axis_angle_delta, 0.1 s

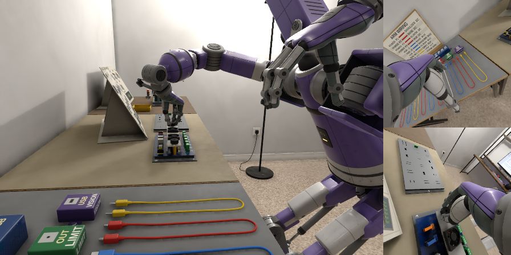R 536 -245 71, 0 0 -100, -70 -71 0, 17, tips 15 30 124, 24 61 125, 6 62 125, -10 41 57. L 348 367 259, 0 0 -100, -100 0 0, 96, tips 15 12 123, 21 -106 124, 4 -106 125, -13 -107 122. Base. Camera 569 740 317, -11 -96 -26, -99 11 1

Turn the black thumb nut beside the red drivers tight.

right position: 0.0 0.0 0.0; rotation: 0.00 0.00 -1.00 26.0; gripper: 0.2; thumb: 0.3 2.2 -0.8; index: -0.2 -1.1 -0.4; middle: -0.1 -1.2 -0.5; ring: 0.0 0.0 0.0
left position: 0.0 0.0 0.0; thumb: 0.0 0.0 0.0; middle: 0.0 0.0 0.0
base: 0.0 0.0 0.0
